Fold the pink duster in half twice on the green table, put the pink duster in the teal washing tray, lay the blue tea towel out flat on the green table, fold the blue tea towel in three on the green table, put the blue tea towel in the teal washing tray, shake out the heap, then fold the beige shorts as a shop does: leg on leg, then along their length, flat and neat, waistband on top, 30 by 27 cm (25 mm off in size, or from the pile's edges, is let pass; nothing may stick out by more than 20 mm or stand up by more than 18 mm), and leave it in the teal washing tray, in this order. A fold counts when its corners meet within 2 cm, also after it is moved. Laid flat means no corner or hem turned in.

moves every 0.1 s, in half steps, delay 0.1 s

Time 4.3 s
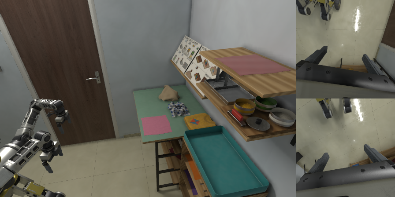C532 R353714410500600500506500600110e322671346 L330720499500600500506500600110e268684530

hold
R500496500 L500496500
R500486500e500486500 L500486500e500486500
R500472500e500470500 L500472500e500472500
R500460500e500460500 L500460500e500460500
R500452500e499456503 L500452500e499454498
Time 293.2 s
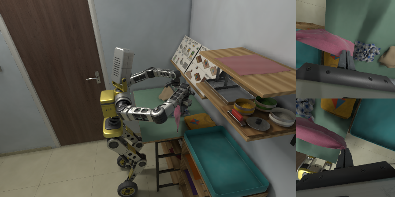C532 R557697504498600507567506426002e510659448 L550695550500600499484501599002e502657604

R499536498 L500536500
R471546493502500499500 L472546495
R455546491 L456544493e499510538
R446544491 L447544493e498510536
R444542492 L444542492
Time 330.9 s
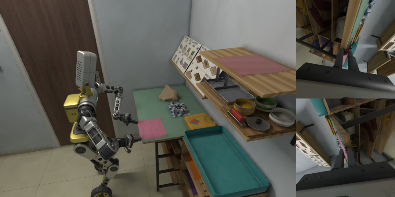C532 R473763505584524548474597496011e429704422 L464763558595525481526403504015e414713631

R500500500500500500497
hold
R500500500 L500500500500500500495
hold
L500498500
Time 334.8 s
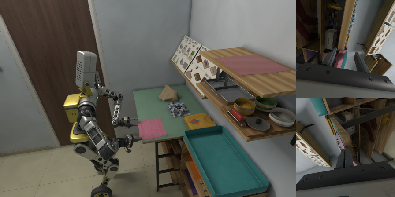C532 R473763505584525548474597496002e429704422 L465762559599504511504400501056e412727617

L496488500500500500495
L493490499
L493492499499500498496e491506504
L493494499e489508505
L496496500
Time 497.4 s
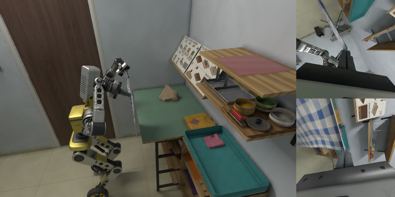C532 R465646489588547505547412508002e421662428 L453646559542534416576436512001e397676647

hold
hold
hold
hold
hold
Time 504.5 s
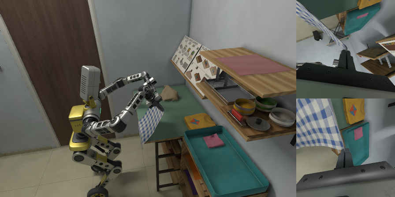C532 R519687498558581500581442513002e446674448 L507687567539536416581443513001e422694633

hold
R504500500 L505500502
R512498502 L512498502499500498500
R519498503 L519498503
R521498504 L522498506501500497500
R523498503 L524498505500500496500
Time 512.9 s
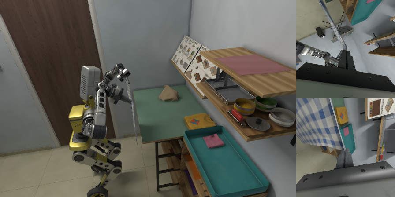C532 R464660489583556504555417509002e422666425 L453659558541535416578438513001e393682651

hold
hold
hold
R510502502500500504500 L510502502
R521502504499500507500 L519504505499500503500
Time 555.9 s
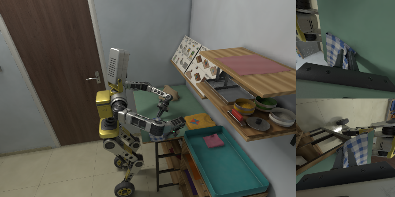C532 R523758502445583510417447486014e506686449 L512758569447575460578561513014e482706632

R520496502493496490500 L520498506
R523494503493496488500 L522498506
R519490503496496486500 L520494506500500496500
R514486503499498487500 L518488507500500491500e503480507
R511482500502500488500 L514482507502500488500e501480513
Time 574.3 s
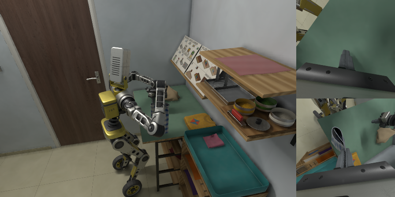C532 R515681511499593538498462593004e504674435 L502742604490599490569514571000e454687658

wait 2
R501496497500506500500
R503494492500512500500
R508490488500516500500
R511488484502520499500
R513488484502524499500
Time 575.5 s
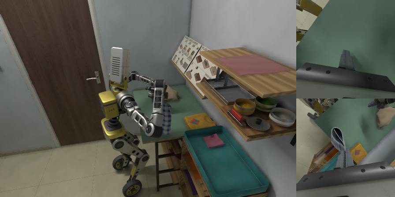C532 R519676504511592537526461588004e501675432 L502742604490599490569514571000e454687658

R518490481502526499500
R518492481502526499500
R518492481502526499500
R520492480502526499500
R522492480502526499500
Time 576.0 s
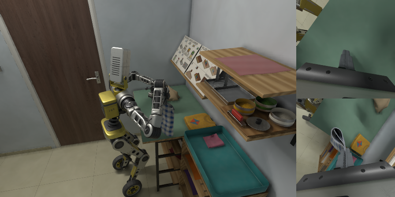C532 R524673499521591535546459579004e499675431 L502742604490599490569514571000e454687658

R521492478503524497500
R523494477502524495500
R525494478502526495500
R527494477503526497500
R527494477505524496500
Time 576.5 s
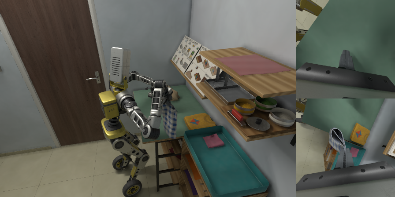C532 R531672493531590531562456565004e496675430 L502742604490599490569514571000e454687658

R529494476504524494500
R530494478502526495500
R532494479503526497500
R533494481505524496500
R534496483505524496500
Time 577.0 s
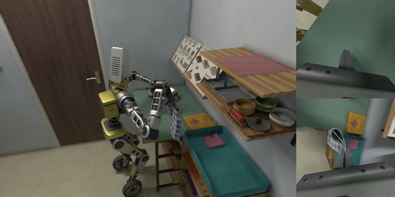C532 R539670487542587525573451547004e495675429 L502742604490599490569514571000e454687658

R534496483502526495500
R537498486503524492500
R541498489505522491500
R549498492504518489500
R555498496503514486500
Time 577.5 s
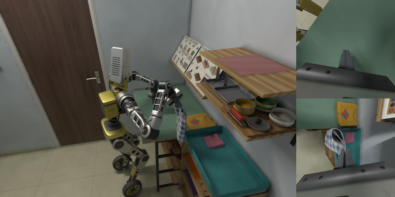C532 R549669483551584518579446528004e496675430 L502742604490599490569514571000e454687658

R556500498503510486500
R556500498504510485500
R556500498504510485500
R555502500504510485500
R555502502504510485500
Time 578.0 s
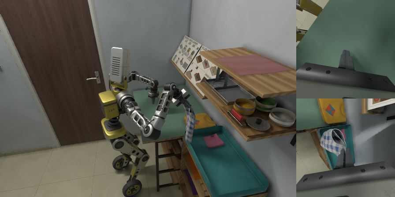C532 R564669482563576514574435518004e498675431 L502742604490599490569514571000e454687658

R554504503504510485500
R550512504503506481500
R545522504502502480500
R541530504505500481500
R537534504505500481500
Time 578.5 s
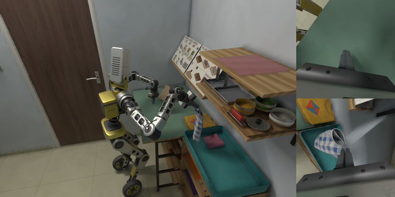C532 R579672483575565512564424511004e498676431 L502742604490599490569514571000e454687658

R537532506503500481500
R542528506504500483500
R547522508503500486500
R549516507502500488500
R550512509502500490500
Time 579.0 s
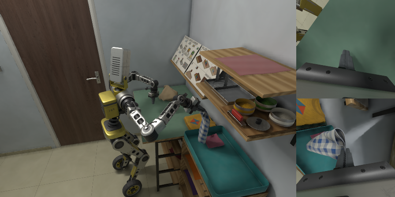C532 R590680484584552514551415508004e495676429 L502742604490599490569514571000e454687658

R552510508502500490500
R552508508500500491500
R552504508500500491500
R547502508501500493500
R540502507501500493500
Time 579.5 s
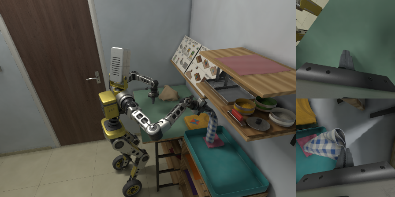C532 R604683486588545514544411508004e503679434 L502742604490599490569514571000e454687658

R530500504501500493500
R521498504e511498506
R512498502
hold
hold
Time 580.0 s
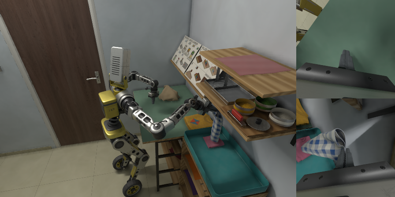C532 R612683488590541515540409507004e507679437 L502742604490599490569514571000e454686658

hold
hold
hold
hold
hold
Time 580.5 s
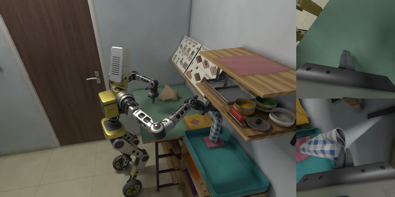C532 R612683488590541515541409507004e507679437 L502742604490599490569514571000e454687658

hold
hold
hold
R507498501
R517498504
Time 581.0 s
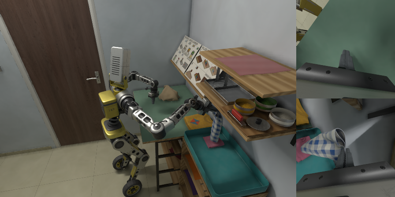C532 R612683488590541515541409507004e507679437 L502742604490599490569514571000e454686658

R526500504
R531502506
R535502506
R538502507
R538502507e525500522
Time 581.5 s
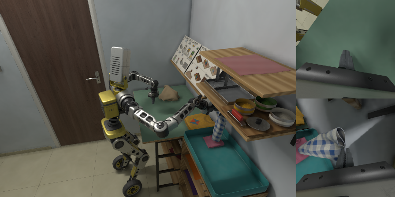C532 R620683489590541515541409507004e513681441 L502742604490599490569514571000e454686658

R538502507e526496526
R540502507
R538506507
R537508506
R535510506500500500500
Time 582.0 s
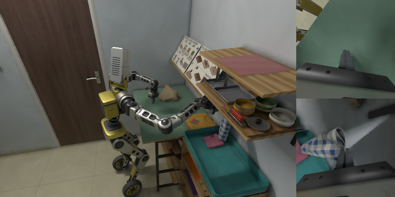C532 R631685491590541515541409507004e520681449 L502742604490599490569514571000e454687658

R527520506500500504500
R515528504500500509500
R500536500498500512500
R487540499497500514500
R477538497496500517500
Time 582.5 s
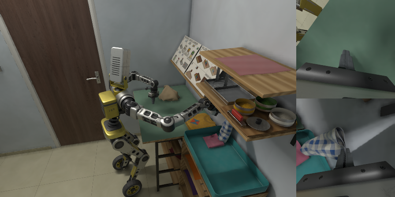C532 R635692492587548515547412508004e524682454 L502742604490599490569514571000e454687658

R472534495496500517500
R469530494497500519500
R467528495497500519500
R467528495498500516500
R467530495498500516500
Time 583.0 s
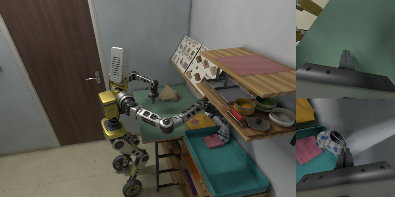C532 R627701491578562513561421510004e522683452 L502742604490599490569514571000e454687658

R468532496496500517500
R469532494496500517500
R470532496496500517500
R470530496498500516500
R470530496498500516500
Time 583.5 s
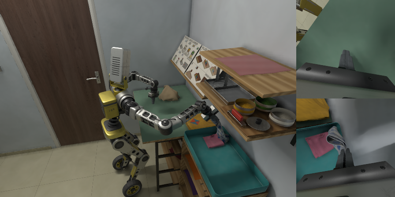C532 R618709490568573511572432512004e520683449 L502742604490599490569514571000e454687658

R469530494498500516500e494494492
R472528495497500514500
R477524497497500512500
R481520497498500512500
R488514497500500509500
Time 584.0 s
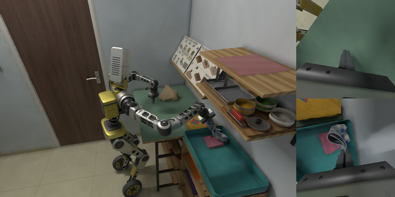C532 R611717488557581509580442513004e518683447 L502742604490599490569514571000e454687658

R493506499
hold
R500500500
hold
hold
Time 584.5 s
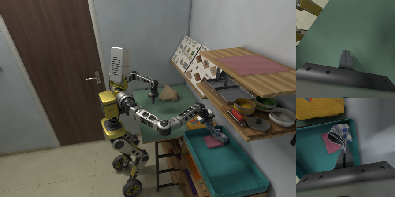C532 R610718488555583509582444513004e518683447 L502742604490599490569514571000e454687658

hold
hold
hold
hold
R493504499499500503500
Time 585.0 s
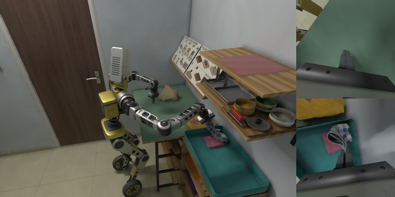C532 R610718488555583509582444513004e518683447 L502742604490599490569514571000e454687658

R487510499
R481514497500500504500
R479516496499500507500
R476520495499500507500
R473522494499500507500
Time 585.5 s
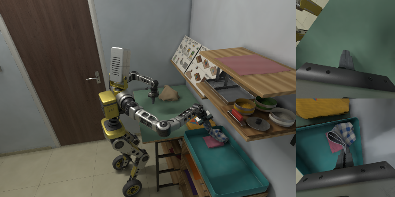C532 R605721487552585509584447514004e516683445 L502742604490599490569514571000e454687658

R473522494499500507500
R473522494499500507500
R472522497499500507500
R474522496499500507500
R474524496
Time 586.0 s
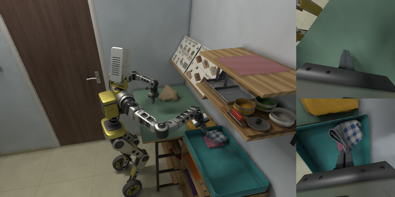C532 R598727486547588508587453515004e513683442 L502742604490599490569514571000e454687658

R474524496500500504500
R476524495501500506500
R477524497501500506500
R477524497498500505500
R476524495498500505500
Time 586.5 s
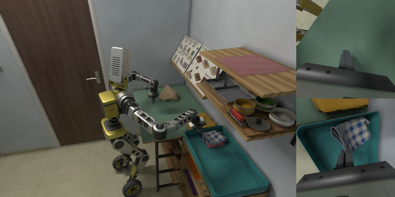C532 R591734485543590507589457515004e510683439 L502742604490599490569514571000e454687658

R476526495500500504500
R477526497500500504500
R476526495499500507500
R476526495500500509500
R477526497500500509500
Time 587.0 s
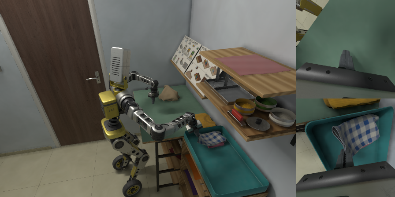C532 R585741484538592506591461515004e507683437 L502742604490599490569514571000e454687658

R477526497497500508500
R480522498497500508500
R481520497499500507500
R486518497501500506500
R490512498500500504500
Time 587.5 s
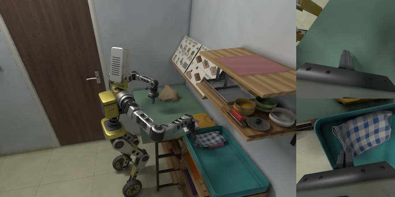C532 R579747483532595505593468515004e506683436 L502742604490599490569514571000e454687658

hold
hold
R500500500
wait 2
R497504499499500503500
R495510498499500507500
R492518497498500512500
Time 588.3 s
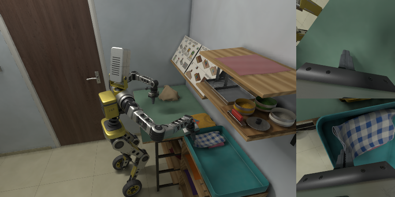C532 R578749483529596505594471516004e506684436 L502742604490599490569514571000e454687658

R490522498499500513500
R492524497497500514500
R492524497497500512500
R492524497498500512500
R494524496498500512500
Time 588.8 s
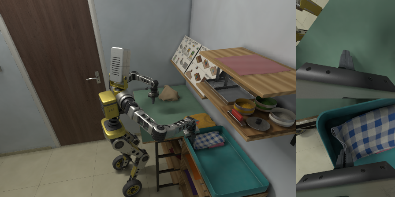C532 R576755482518598503597482516004e509686438 L502742604490599490569514571000e454687658

R495518498498500510500
R498512501498500505500
R500506500499500503500
hold
hold
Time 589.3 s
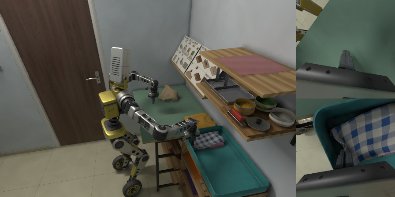C532 R575759482512599502598488516004e511687440 L502742604490599490569514571000e454687658

R503500501500500500510
R507500501500500500513
R509500500
R507498501
R504498500
hold
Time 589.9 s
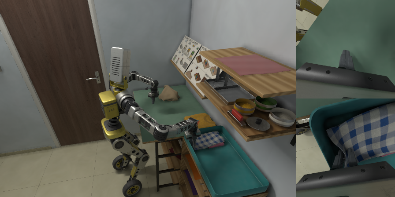C532 R576759482512599502598488516017e512688441 L502742604490599490569514571000e454687658

hold
R498488501
R497474499
R497462499
R500454500501500497500
